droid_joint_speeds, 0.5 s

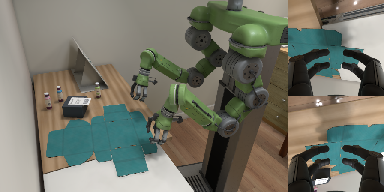R joints 4 -49 80 94 144 133 40, 420 -169 94, 32 19 -93, -7 98 18, 30, tips 18 -23 131, 18 23 130, -18 23 130, -18 -23 130. L joints 2 -32 57 108 129 153 29, 419 161 95, 32 -19 -93, 6 98 -18, 30, tips 18 23 131, 18 -23 131, -18 -23 131, -18 23 131. Torso joints 657. Base. Camera 671 935 773, -23 -84 -50, -97 25 2

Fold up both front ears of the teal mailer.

[0.01, 0.43, 0.02, -0.89, -0.26, 0.29, -0.21, 0.76, 0.000, 0.000, 0.000, 0.000, 0.000, 0.000, 0.000, 0.000, 0.000, 0.000, 0.000, 0.000, -0.05, 0.22, 0.07, -0.80, -0.22, 0.24, -0.14, 0.76, 0.000, 0.000, 0.000, 0.000, 0.000, 0.000, 0.000, 0.000, 0.000, 0.000, 0.000, 0.000, 0.000, 0.000, 0.000, 0.000]
